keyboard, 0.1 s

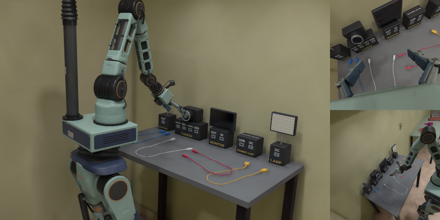R 84 474 1845, 57 71 41, 58 1 -82, 138. Base. Camera 687, 1 24 97, 100 -3 0

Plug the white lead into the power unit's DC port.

> a5 f3 w8 q1 l1
